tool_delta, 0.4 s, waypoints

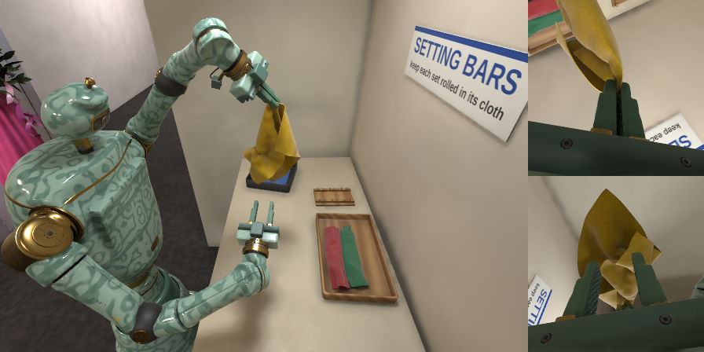R -29 513 583, 16 -29 94, -99 -1 17, 35. L 14 236 681, 62 75 25, 35 -54 76, 3. Base. Camera 786, -3 57 82, 100 5 0

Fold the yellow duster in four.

R521502501498498500500 L500500500500500500498 B500500500
